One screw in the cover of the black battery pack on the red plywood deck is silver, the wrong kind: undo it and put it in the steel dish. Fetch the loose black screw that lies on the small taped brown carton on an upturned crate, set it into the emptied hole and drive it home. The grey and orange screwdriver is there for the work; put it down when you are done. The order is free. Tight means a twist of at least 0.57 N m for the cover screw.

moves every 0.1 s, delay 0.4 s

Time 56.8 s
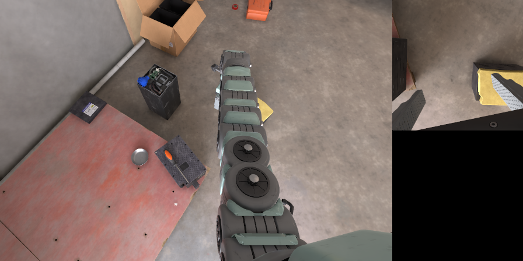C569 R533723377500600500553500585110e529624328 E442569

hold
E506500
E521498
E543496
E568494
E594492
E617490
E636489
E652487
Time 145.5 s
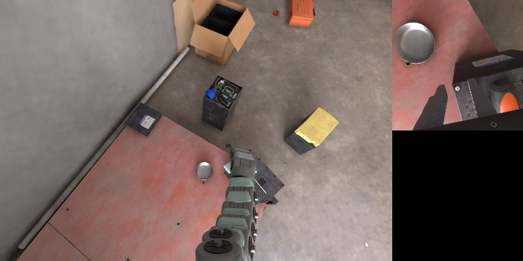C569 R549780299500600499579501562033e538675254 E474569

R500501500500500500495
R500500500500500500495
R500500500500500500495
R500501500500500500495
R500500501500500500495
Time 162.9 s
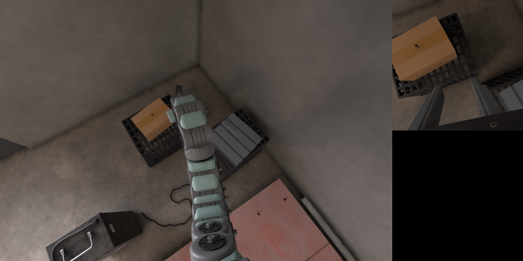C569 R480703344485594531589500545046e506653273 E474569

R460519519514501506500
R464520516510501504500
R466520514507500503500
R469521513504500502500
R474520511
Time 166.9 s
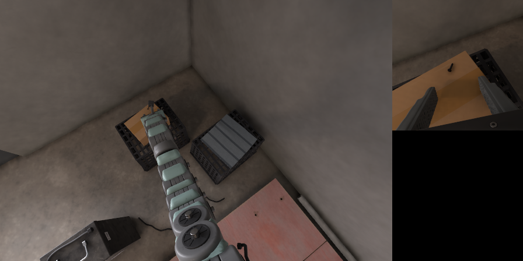C569 R438740365472577558590500543068e481665275 E474569

hold
R500500501501500500495
R495501505503500502500
R490503510506499503495
R489502514507499503500
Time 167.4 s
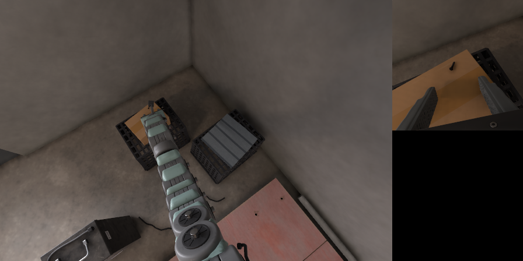C569 R438740365473577558590500543068e481665275 E474569

R491502511506500503495
R493500509504500502500
R495501507503500501500
R496501507502500501500
R498502505501500501495
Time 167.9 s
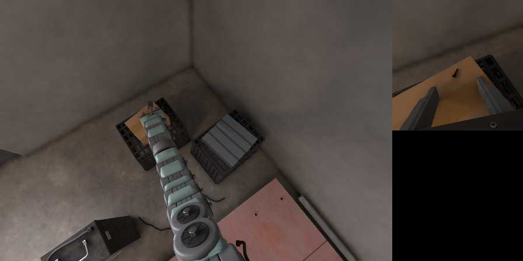C569 R435741369470572563590500544063e480665277 E474569

R499500504
R499499502501500500495
hold
R500501499500500500495
hold
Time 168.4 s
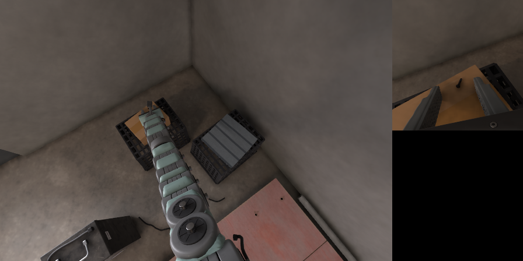C569 R433741373468567567590500543053e477662282 E474569

R501499501500500500495
hold
R500500499500500500495
hold
R499500501500500500495
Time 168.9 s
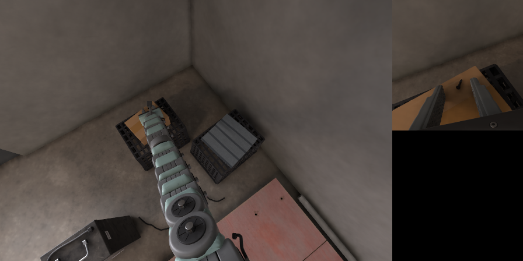C569 R433741374468567567590500543043e477662282 E474569

hold
R500500500500500500496
R500500501
R499501503500499500500
R498501505
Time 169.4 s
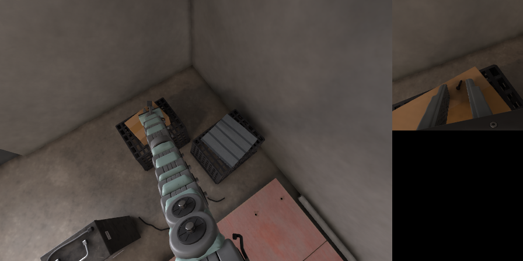C569 R433741373468567567590500543029e477662282 E474569

R499501504
R499501502
hold
R499500502499500499500
hold
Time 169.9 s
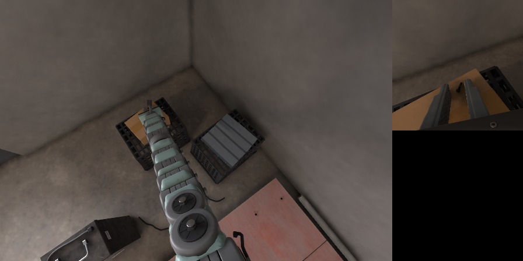C569 R432741375467567567590500544024e476660285 E474569

hold
hold
hold
hold
hold
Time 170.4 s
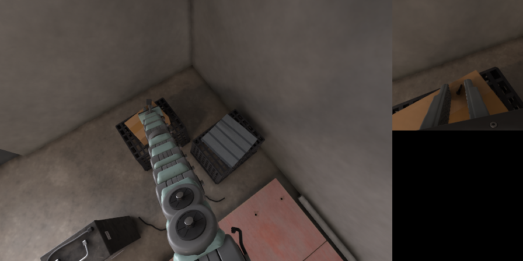C569 R432742376467567567590500544024e474656288 E474569

hold
R499499501
hold
hold
hold
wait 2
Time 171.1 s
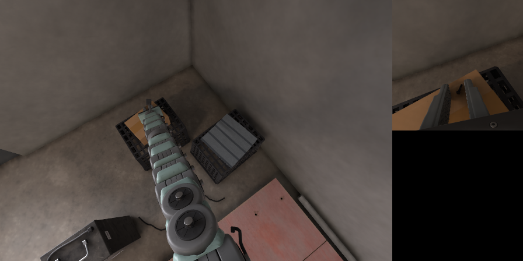C569 R432742376468567566590500544024e474656289 E474569

R500501501500500500497
R501501500500500500496e494488510
R500500499
hold
hold
R502501499
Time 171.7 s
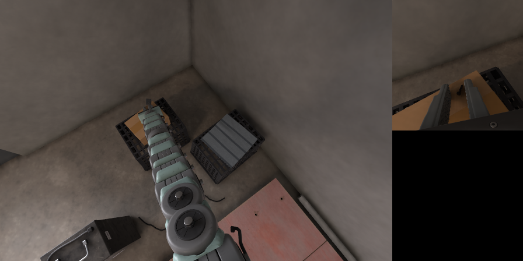C569 R431742376468567566590500544024e474656289 E474569

R501500501500500501497
hold
R501501499500500500497
hold
R499500500500500500497
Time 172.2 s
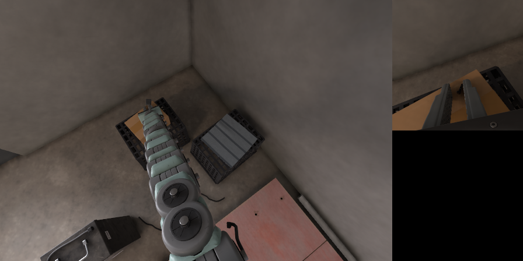C569 R432742376468567566590500544020e472652292 E474569

hold
R501500500500500500497
R499500499
R499500500500500500497
hold
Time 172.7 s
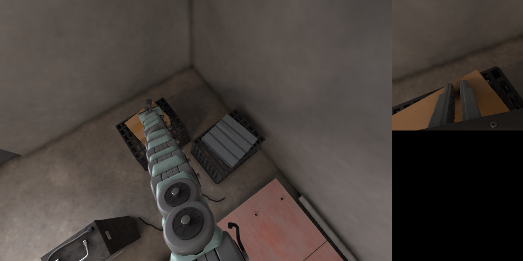C569 R431742376467567566590500544011e473653291 E474569

hold
hold
hold
hold
hold
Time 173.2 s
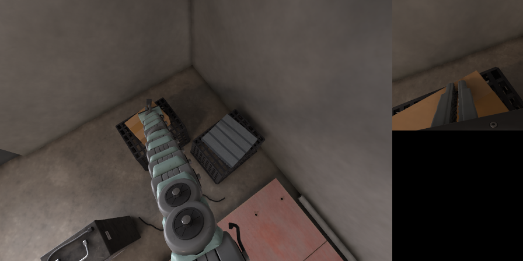C569 R432742376467567567590500544006e473653291 E474569

R500501499e505511491
R501500498
R503500495
R503499494
R502499494
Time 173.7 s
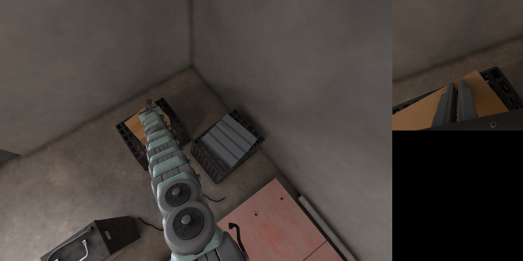C569 R432742376467567567590500544006e473653291 E474569

R504500491
R506500489
R507499488
R507500487
R505499487
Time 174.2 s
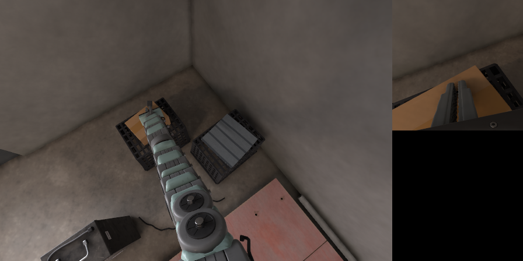C569 R433742373468568566590500544006e478661283 E474569

R505501489
R505501490500500500509
R504500494
R502501495
hold
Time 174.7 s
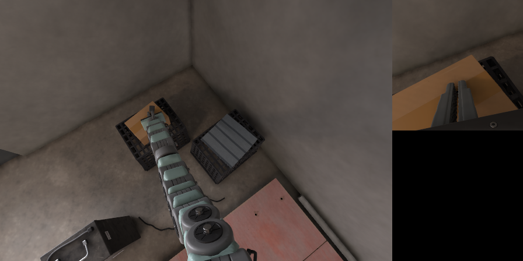C569 R436742366467567566590500544006e481668272 E474569

hold
hold
hold
hold
R502500498500498500500
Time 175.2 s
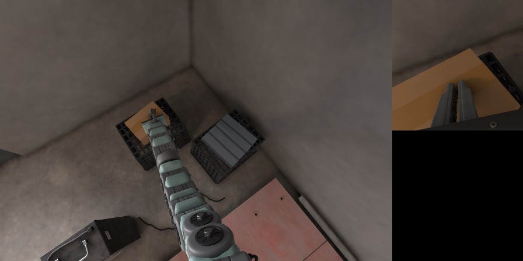C569 R438742363467567566590500544006e482670268 E474569

R502500496500495500500
R503500495500493500500
R503500494500492500500
R503500493500491500500
R502501492500491500500
R501500495500493500500
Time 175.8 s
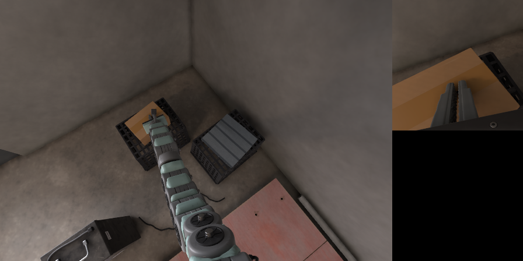C569 R438742362465568565588500547006e484671267 E474569

R501500497500495500500
hold
hold
hold
hold
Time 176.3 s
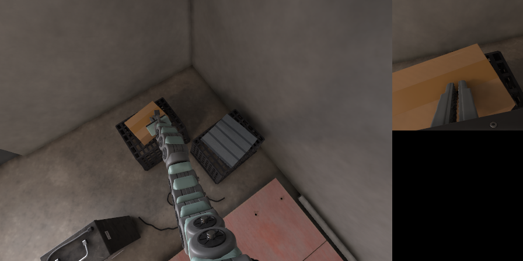C569 R439742359456567560580500559006e489672266 E474569

R500500500500500500521
hold
hold
hold
hold
hold
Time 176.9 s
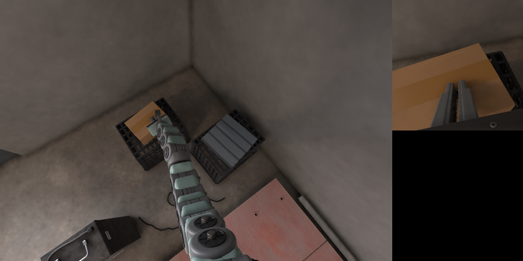C569 R440742359455567559579500561006e490672267 E474569

hold
hold
R501497498500500500503
R502493497
R502488496
R502486496501499499500
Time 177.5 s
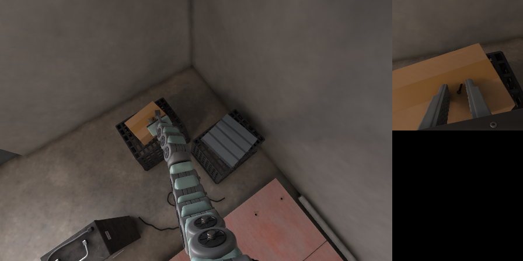C569 R440742359455567558579500561027e490672267 E474569

R500490497504495494500
R499495500508490489500
R499497501511485484500
R500497501512483481500
R500498500513481479500
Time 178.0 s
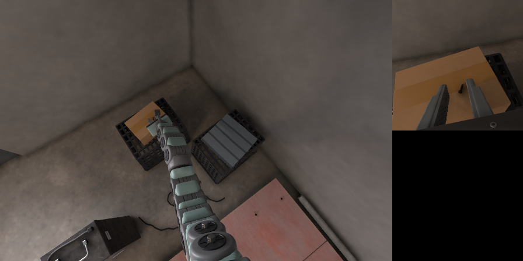C569 R441737357455568559578498562030e491672263 E474569

R499497500514479477500
R500497500515477474500
R500497500516476473500
R500497500515475472500
R500498500515475471500
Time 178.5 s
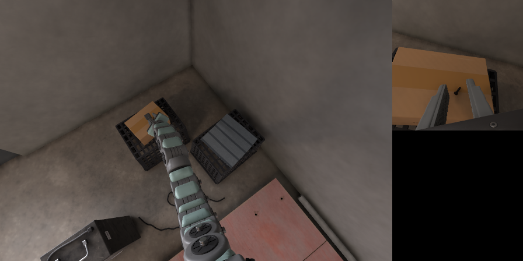C569 R441735357460569560549461578030e491672262 E474569

R500499500514474470500
R500500499513474469500
R501499500513474469500
R501500500512473469500
R501501499511474470500
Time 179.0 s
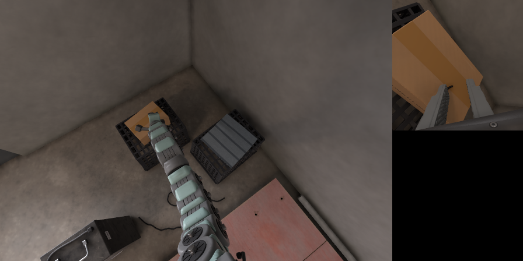C569 R441734357467570563483430569030e492671263 E474569

R501502499510475471500
R501503499509477472500
R501502500508478473500
R500501500507479475500
R500501500506481477500
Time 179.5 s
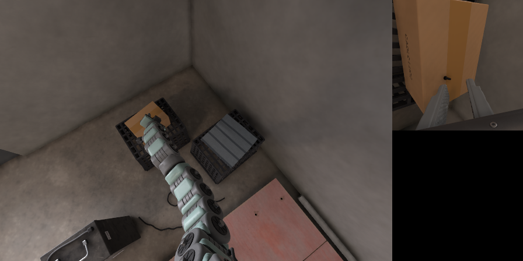C569 R441734357475571566420446528030e492668265 E474569

R500502500505484480500
R500502499503487484500
R500501499501492490500
hold
hold
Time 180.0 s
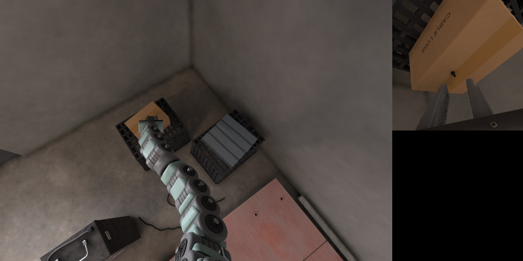C569 R441735357482572567402485490030e489665267 E474569

hold
R500505506501501501500
R499509511501502501500
R497510510
R497508506
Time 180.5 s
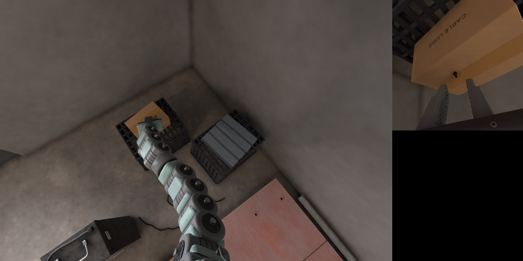C569 R441735356485573567403501477030e487664267 E474569

R499508501
R501508499
hold
R499501500
hold
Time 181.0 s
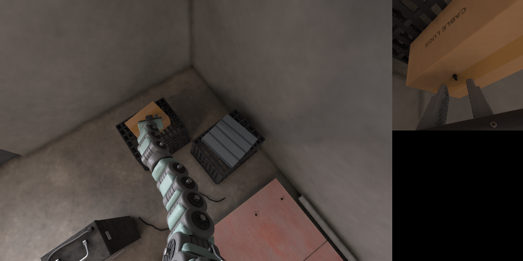C569 R440739360485572568402500479030e481664268 E474569

hold
R500501500
R500502500
R500502500
hold
hold
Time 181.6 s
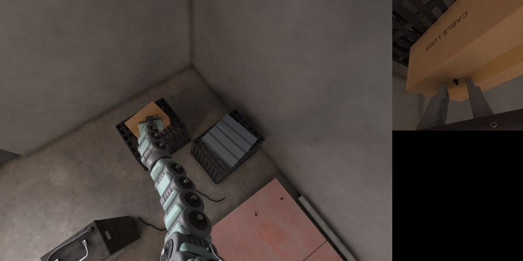C569 R440741360485572568402500479030e479664268 E474569

hold
hold
hold
R499500500
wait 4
R500500500500500500497
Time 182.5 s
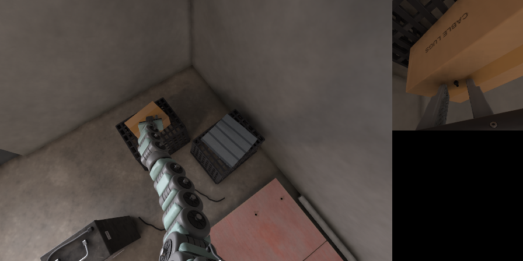C569 R440742360485572568402500479030e478664268 E474569

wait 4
R500500500500500500497
hold
R500500500500500500497
hold
R500500500500500500497
hold
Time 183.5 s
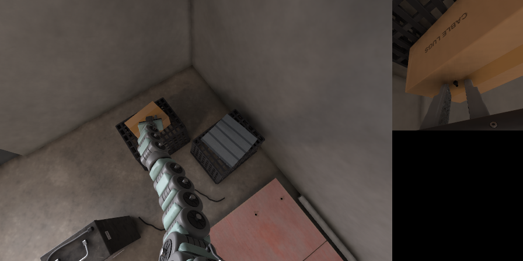C569 R440742360485572568402500479024e478664268 E474569

R500500500500500500497
hold
R500500500500500500497
hold
R500500500500500500497
